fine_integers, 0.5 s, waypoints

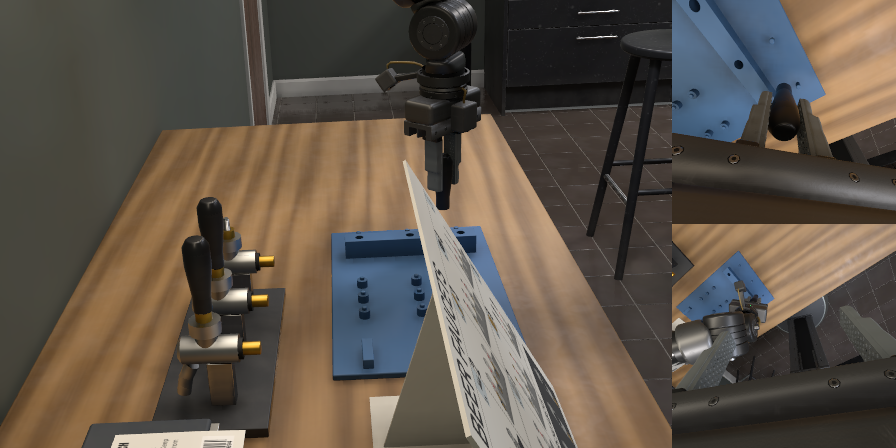R 456 19 511, 0 0 -100, 0 -100 0, 110. L 375 150 101, 0 0 -100, -38 -93 0, 26. Camera 67 1291 552, 35 -85 -40, -93 -36 -5
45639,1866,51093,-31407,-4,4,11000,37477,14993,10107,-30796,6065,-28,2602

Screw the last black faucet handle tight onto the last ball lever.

45644,1980,51089,-31416,-8,-1,11000,47943,29904,17969,-31296,-3113,-61,48
